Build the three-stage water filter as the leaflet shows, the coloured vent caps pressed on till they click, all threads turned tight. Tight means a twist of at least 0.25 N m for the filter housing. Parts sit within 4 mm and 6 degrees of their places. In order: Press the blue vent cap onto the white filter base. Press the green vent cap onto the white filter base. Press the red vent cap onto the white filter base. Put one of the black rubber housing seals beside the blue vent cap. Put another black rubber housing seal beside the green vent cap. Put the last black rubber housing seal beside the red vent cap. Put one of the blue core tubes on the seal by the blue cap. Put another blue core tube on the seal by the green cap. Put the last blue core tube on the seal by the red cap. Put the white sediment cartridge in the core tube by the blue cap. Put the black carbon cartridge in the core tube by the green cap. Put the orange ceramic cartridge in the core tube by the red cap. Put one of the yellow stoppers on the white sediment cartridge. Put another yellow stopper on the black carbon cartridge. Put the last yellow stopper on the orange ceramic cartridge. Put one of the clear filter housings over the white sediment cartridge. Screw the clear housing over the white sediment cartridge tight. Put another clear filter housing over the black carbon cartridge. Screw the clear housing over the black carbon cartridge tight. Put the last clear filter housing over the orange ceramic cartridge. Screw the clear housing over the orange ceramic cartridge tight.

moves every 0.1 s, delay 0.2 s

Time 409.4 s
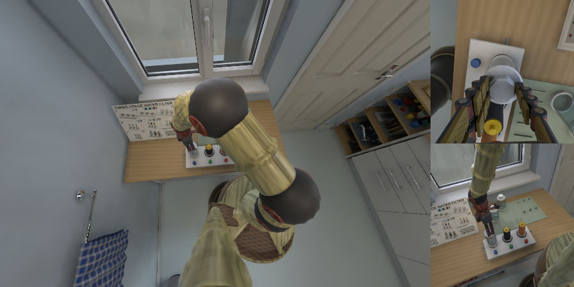C569 R462713332500600500469500595040e504556290

hold
hold
R501498498500524500500
R501498498500548500500
R501499498500561500500
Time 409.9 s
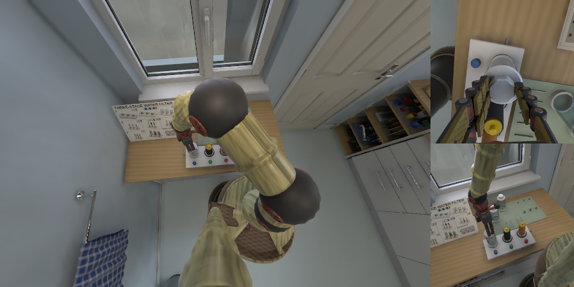C569 R462713331500600500471500596040e504556289

R501499498500563500500
R501499498501563500500
R501499498501563500500
R501499498501563500500
R501499498501563500500
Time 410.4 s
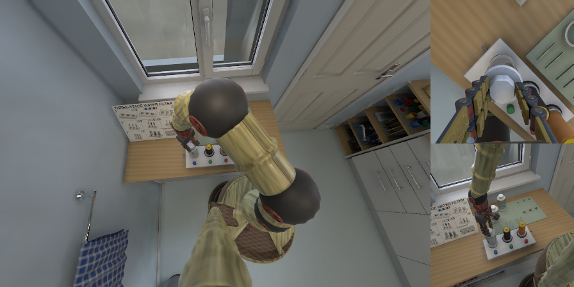C569 R462713331500600500569500572040e503556289

R501499498500562500500
R501499498500562500500
R501499498500562500500
R501499498500563500500
R501499498500563500500
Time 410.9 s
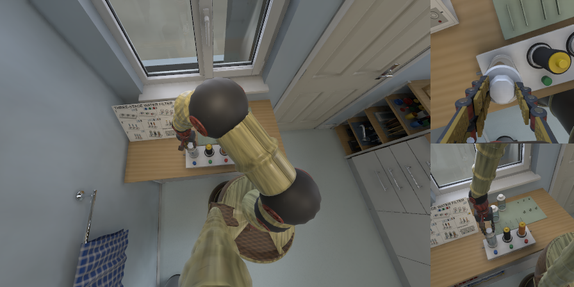C569 R462713331500600500596500472040e504556290

R501499499500562500500
R501499499500562500500
R501499499500562500500
R501499499500562500500
R501499499500558500500
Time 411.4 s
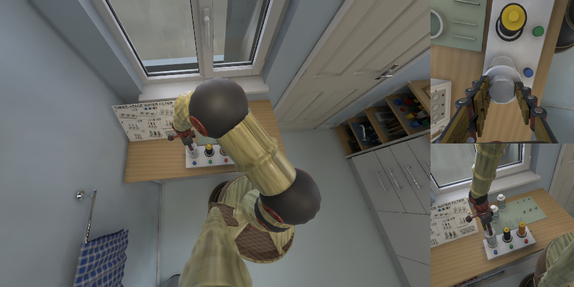C569 R462714332500600500519500402040e504556290

R501499499500538500500
R501498499500516500500
hold
hold
R501498499500503500516
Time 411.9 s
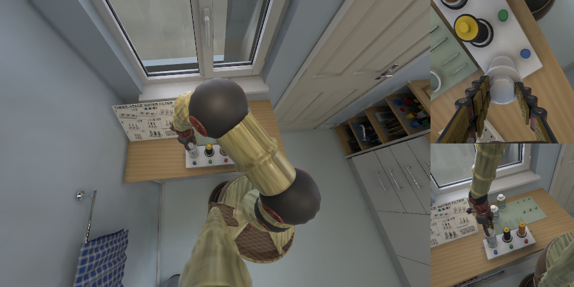C569 R462714332500600500457500410040e504556290

hold
hold
hold
hold
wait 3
R501497498
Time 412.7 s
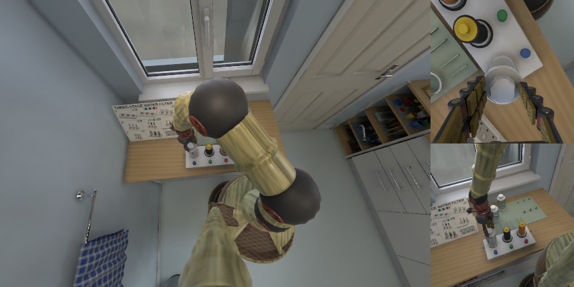C569 R462714332500600500455500411056e504556290

R501488498
R502478501500498500500
R508474515500490500500
R515479530500481500500
R520488544500473500500
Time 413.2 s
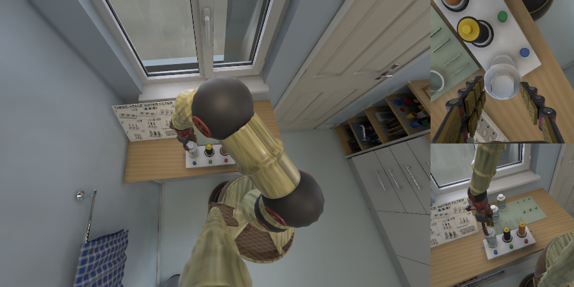C569 R462708332500600500457500410056e506554288

R523496550499469500500
R524501551500468500500
R523501551501467500500
R524502549501467499500
R524502550501467499500
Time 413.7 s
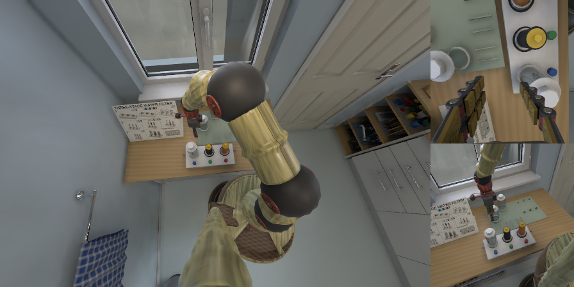C569 R473705355499600499504499400056e512555297

R524503551501468500500
R524503551501468500500
R524503551501467500500
R523502551501467500500
R524503550501468500500
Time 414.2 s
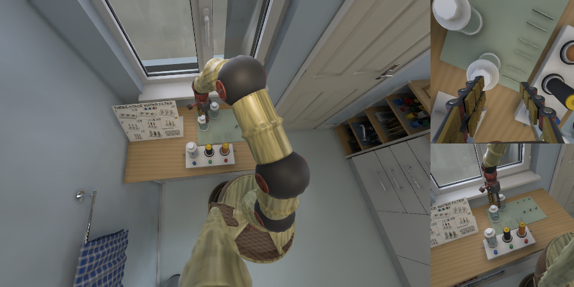C569 R484708382500600499558499419056e516563312

R523504550502468500500
R522505547502469500500
R520505543501472500500
R517506534501478500500
R512507523501484500500
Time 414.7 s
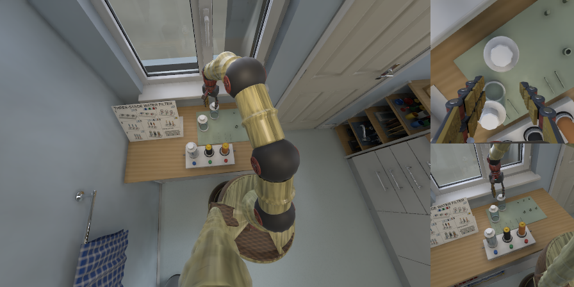C569 R495711407500600499592499462056e522575325

R506504511
R502500502501497500500
hold
R501497498
hold
